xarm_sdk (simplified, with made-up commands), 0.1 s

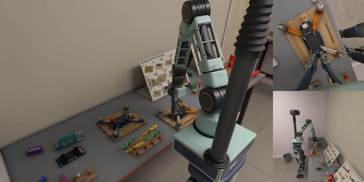R 348 -150 65, 0 0 -100, -98 18 0, 13. Base. Camera -277 664 833, 66 -54 -53, -64 -77 -1
arm.set_servo_cartesian([348.3, -149.7, 65.4, 179.7, 0.1, -100.5])
arm.set_gripper_position(83)
base.move(0.0, 0.0, 0.0)

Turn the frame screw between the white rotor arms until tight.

arm.set_servo_cartesian([344.3, -150.2, 65.3, 179.7, 0.1, -74.9])
base.move(-0.1, 0.2, 0.0)
